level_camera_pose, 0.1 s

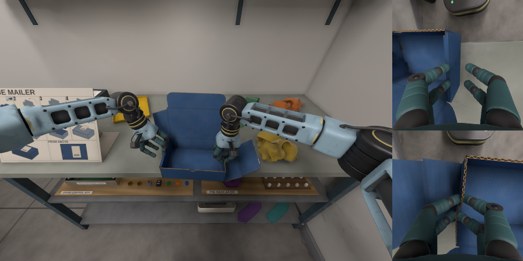R 112 458 372, 0 100 0, -100 0 -2, 0, tips 19 0 127, 19 14 130, -19 4 128, -19 -10 130. L -144 435 389, 34 94 -2, -94 34 7, 26, tips 19 21 131, 19 -21 130, -19 -22 131, -19 21 131. Base. Camera 1329, 0 65 76, 100 0 0
R528614343500600500400500498000t500500500i500500500m500500500r500500500 L464609347534594498406534507026t500500500i500500500m500500500r500500500 B500500500

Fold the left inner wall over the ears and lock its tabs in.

R528615343500600500400500498000t500510494i500489496m500488494r500511495 L464612347534594498406534507026t500499500i500500501
